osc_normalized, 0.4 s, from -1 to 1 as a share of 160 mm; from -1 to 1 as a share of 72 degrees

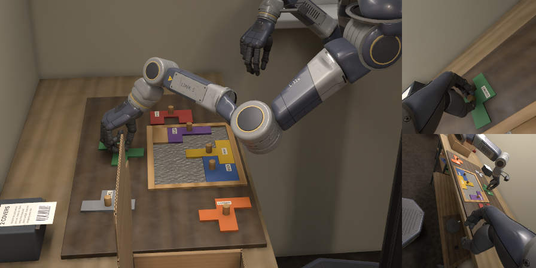R 333 -239 934, 0 0 -100, 49 87 0, 28, tips 15 26 124, 24 68 126, 6 68 126, -10 40 66, -21 39 60. L 663 130 856, 0 0 -100, -99 -17 0, 10, tips 15 -33 124, 24 -57 125, 6 -57 125, -10 -40 65, -21 -39 59. Base. Camera 270 1472 1650, 12 -87 -48, -99 -13 0

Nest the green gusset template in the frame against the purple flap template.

[0.000, 0.000, 0.000, 0.000, 0.000, 0.000, 0.42, 0.000, 0.000, 0.000, 0.000, 0.000, 0.000, 0.000, 0.000, 0.000, 0.000, 0.000, 0.000, 0.000, 0.000, 0.000, -0.043, -0.021, 0.203, -0.004, -0.004, -0.042, 1.00, 0.000, 0.000, 0.000, 0.000, 0.007, 0.002, 0.000, 0.000, 0.000, 0.000, 0.000, -0.016, 0.003, 0.000, -0.012, 0.000, 0.000, 0.000]
